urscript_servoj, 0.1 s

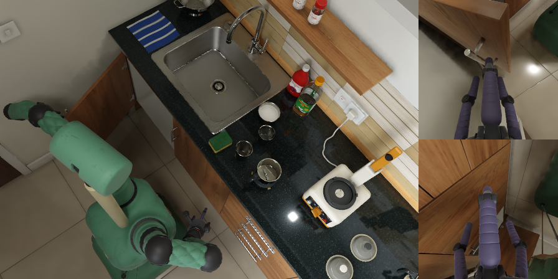R joints 46 -2 84 102 131 42 -125, 314 -163 551, 61 35 -71, -61 -36 -71, 84. L joints 110 30 28 60 -138 -79 32, -7 697 664, 68 -19 -71, -26 -96 1, 42. Torso joints 25. Camera -5 -418 2508, 28 27 -92, 80 -60 7
servoj([0.7992, -0.0262, 1.4718, 1.7876, 2.2796, 0.7274, -2.1828]) # right
rq_move(45) # right
servoj([1.9181, 0.5226, 0.4818, 1.0545, -2.4041, -1.3773, 0.5641]) # left
rq_move(150) # left
set_torso([0.025])

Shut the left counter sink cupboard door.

servoj([1.8693, 0.5816, 0.4906, 1.0291, -2.3582, -1.3413, 0.5507]) # left
